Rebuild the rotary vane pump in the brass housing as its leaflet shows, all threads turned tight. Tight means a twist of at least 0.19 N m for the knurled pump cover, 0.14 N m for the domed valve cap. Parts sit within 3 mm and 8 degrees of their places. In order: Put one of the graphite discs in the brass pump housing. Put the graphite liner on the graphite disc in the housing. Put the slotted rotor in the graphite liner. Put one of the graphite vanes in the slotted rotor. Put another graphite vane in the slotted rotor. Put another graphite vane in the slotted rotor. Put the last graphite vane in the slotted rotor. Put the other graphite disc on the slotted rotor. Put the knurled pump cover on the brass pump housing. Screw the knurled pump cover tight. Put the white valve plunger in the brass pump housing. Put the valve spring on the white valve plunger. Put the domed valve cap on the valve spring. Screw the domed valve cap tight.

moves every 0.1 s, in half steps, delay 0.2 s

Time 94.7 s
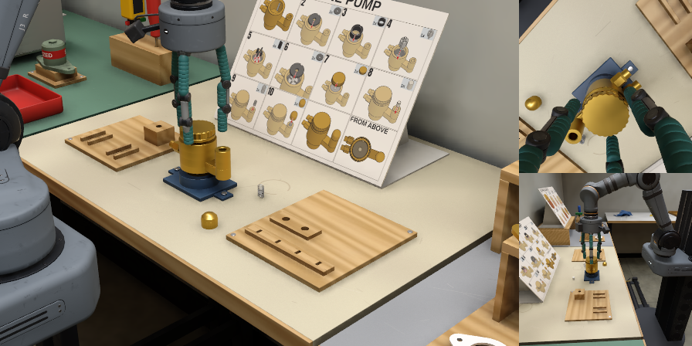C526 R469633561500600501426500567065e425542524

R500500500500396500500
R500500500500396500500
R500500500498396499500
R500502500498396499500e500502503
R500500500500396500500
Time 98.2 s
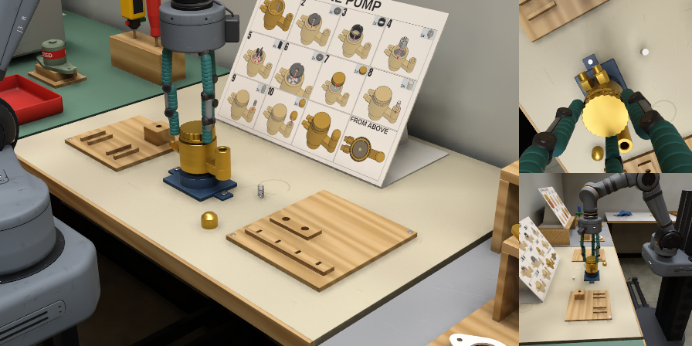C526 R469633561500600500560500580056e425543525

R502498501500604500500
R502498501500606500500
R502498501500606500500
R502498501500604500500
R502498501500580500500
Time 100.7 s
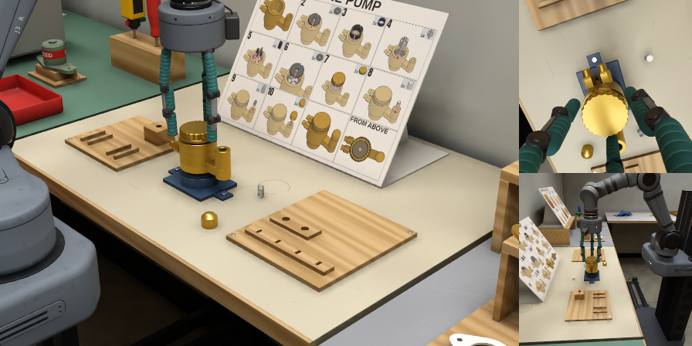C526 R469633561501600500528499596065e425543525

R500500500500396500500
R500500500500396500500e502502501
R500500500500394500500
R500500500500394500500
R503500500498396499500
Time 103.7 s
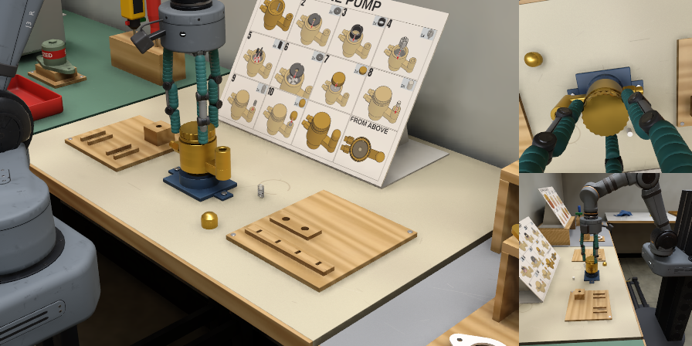C526 R469633562500600500405500532057e426541524

R500498500502604501500
R500498500502606501500
R502498501502606501500
R502498501500604500500
R502498501500604500500
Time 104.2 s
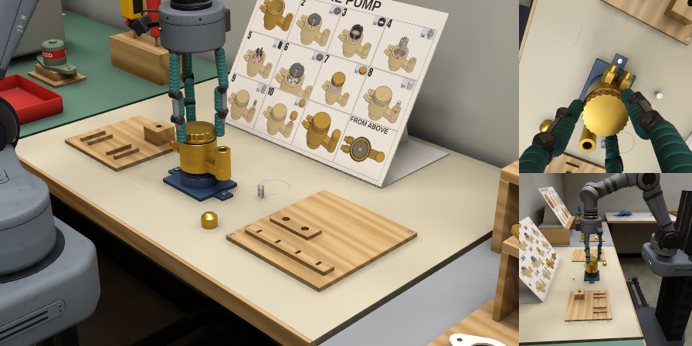C526 R469633561500600500476500597057e425542525

R502498501502604501500
R502498501500604500500
R502498501500606500500
R502498501500606500500
R502498501500604500500e496510499
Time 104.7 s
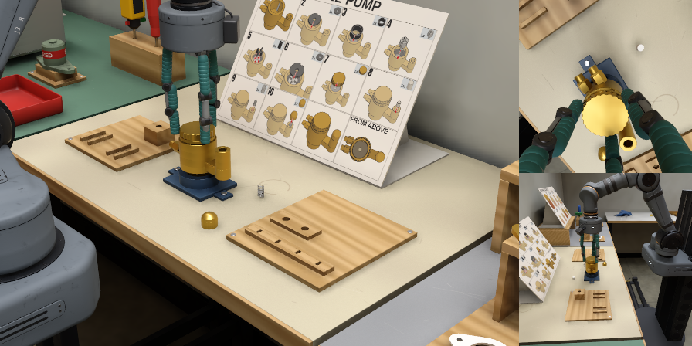C526 R469633561500600500568500574057e425543525

R502498501500604500500
R502498501500604500500
R502498501500606500500
R502498501500598500500
R502498501500560500500
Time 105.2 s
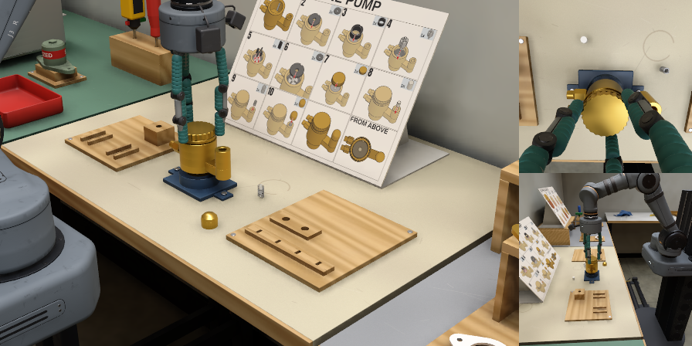C526 R469633561500600500600500493057e425545525

R502496501500520500500
hold
hold
R502496501500500500510
R502496501500500500508
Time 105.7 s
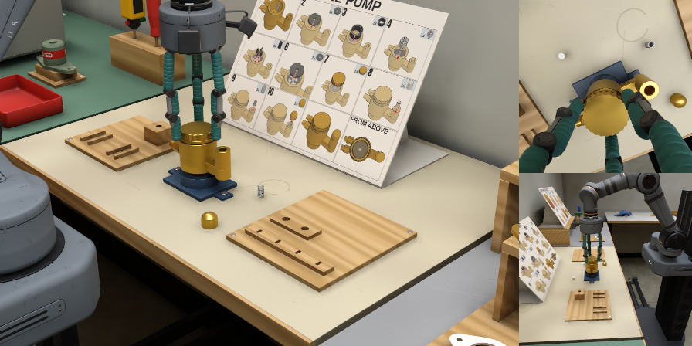C526 R469633561500600500586500449057e424545525

hold
R500502500
R500502500500474500500
R500500500500430500500
R500500500500402500500
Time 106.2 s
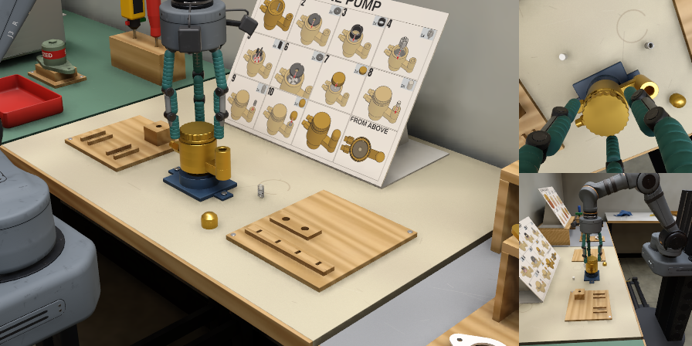C526 R470633561500600500587500450065e425545525

R498500499500392500500
R500500500500390500500e498502499
R500500500500390500500
R498500499500392500500
R500500500500392500500
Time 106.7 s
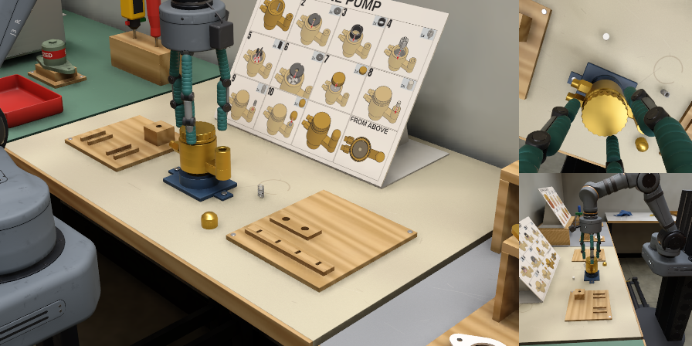C526 R470633562500600500591500541065e425544525

R500500500500392500500
R500500500500390500500
R501500498500390500500
R500500500500390500500
R500500500500390500500
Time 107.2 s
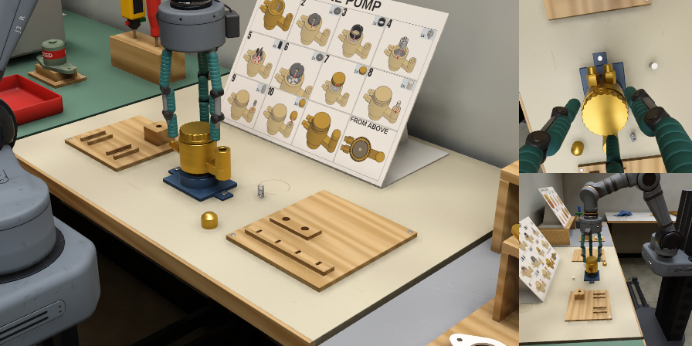C526 R469633562500600500512500599065e425543525

R500502500500390500500
R500500500500392500500e502502501
R500500500500392500500
R500500500500390500500
R502500501500392500500
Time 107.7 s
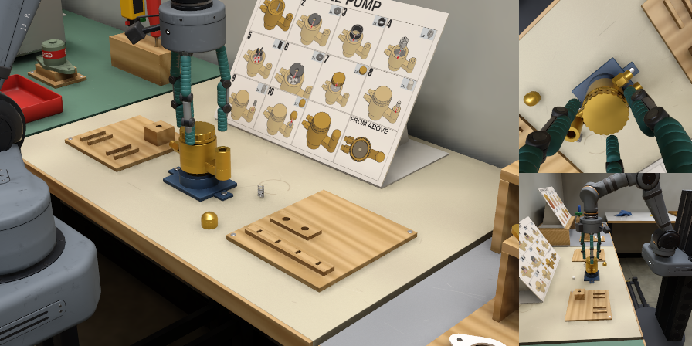C526 R470633561500600501428500569065e425541524

R500500500500392500500
R498500499498390499500
R500500500498390499500
R500500500500390500500
R501500498500416500500
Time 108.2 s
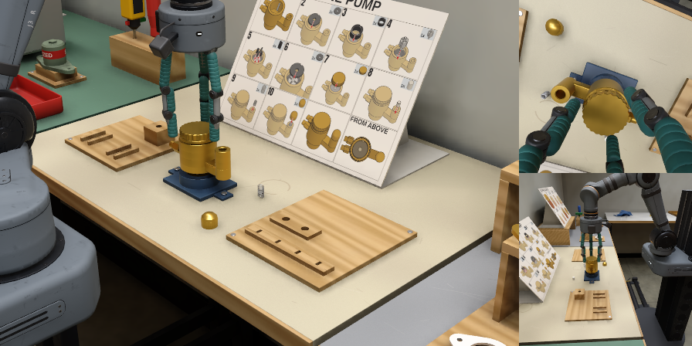C526 R469633562500600501403500474065e426540524

R501500498500460500500
hold
hold
hold
R500500500500500500485
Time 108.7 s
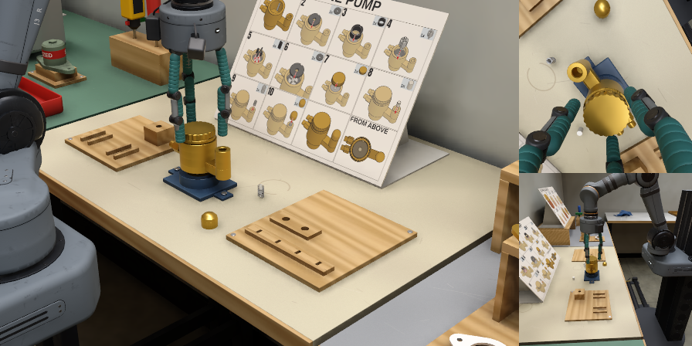C526 R470633561500600501435501424065e427539524

hold
R500500500500502500500
R500500500500510500500
R500500500500546500500e495508504
R502500501500586500500
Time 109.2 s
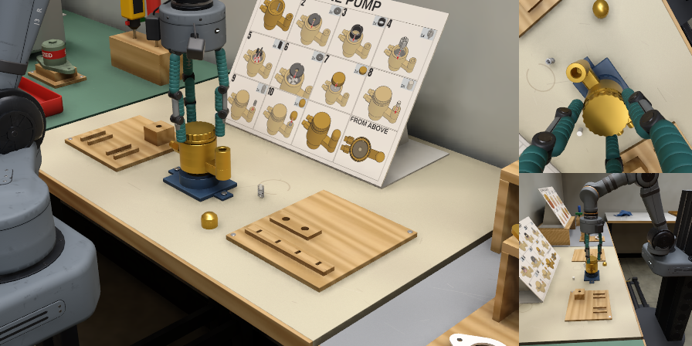C526 R469633561500600501433500425057e427539524

R502500501500604500500
R502500501500606500504
R502500501500608500500
R502500501500608500500
R502500501500606500500
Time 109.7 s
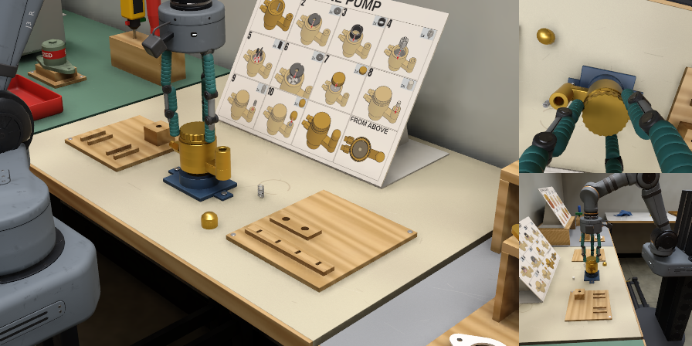C526 R469633561500600501400500499057e426541524

R502500501502606501500
R502500501502608501500
R503498500502606501500
R503498500502608501500e499510502
R503498500502608501500
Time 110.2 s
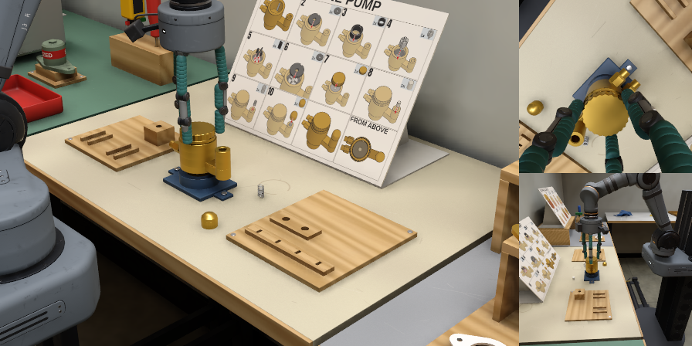C526 R469633561501600500438500578057e425541524

R502498501500610500500
R502498501500608500500
R502498501500606500500
R503498500500606500500
R503498500500608500500
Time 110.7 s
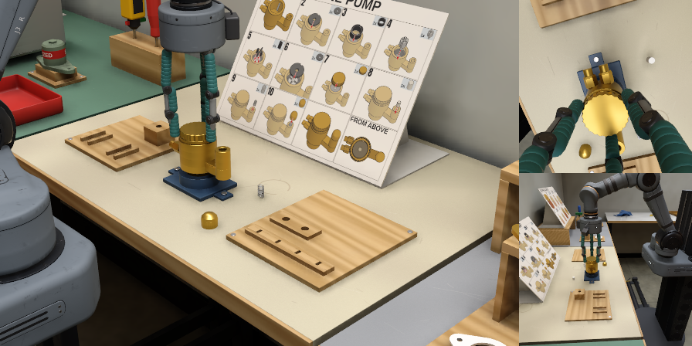C526 R469633561500600500543500590057e425543525

R502498501500608500500
R502498501500608500500
R502498501502602501500e497510498
R502498501502578501500
R500498500500554500500
